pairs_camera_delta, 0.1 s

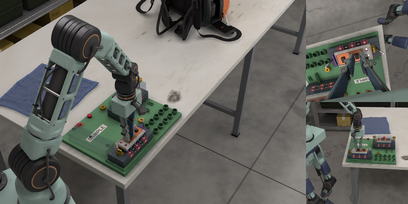R -88 114 1532, 0 75 66, -56 54 -62, 17. Base. Camera 2066, 0 -75 -66

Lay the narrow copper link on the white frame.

position x=+0 y=-5 z=-5 grip=+9 | base forward=+0 left=+0 turn_left=+0.0
